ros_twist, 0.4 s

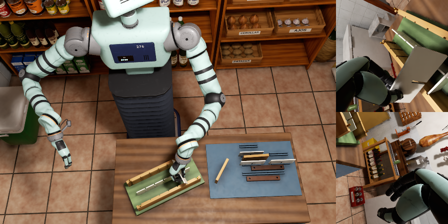R 475 -321 202, 39 -16 -91, 79 56 24, 24, tips 13 21 105, 18 57 105, 3 57 105. L 554 179 169, 26 35 -90, -49 85 19, 0, tips 12 -32 104, 18 -43 106, 3 -46 105. Base. Camera 910 164 1487, -45 -2 -89, 4 100 -4

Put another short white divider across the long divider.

right_twist: {linear: {x: 0.000, y: -0.002, z: -0.001}, angular: {x: 0.00, y: 0.00, z: 0.00}}
right_gripper: {position: 0.024}
right_thumb: {thumb_x: 0.000, thumb_y: 0.000, thumb_z: 0.000}
right_index: {index_x: 0.000, index_y: 0.000, index_z: 0.000}
right_middle: {middle_x: 0.000, middle_y: 0.000, middle_z: 0.000}
left_twist: {linear: {x: -0.005, y: -0.093, z: -0.068}, angular: {x: 0.03, y: 0.01, z: -0.13}}
left_gripper: {position: 0.000}
left_thumb: {thumb_x: 0.004, thumb_y: -0.002, thumb_z: 0.000}
left_index: {index_x: 0.000, index_y: 0.000, index_z: 0.000}
left_middle: {middle_x: 0.000, middle_y: 0.000, middle_z: 0.000}
cmd_vel: {linear: {x: 0.000, y: 0.000}, angular: {z: 0.000}}
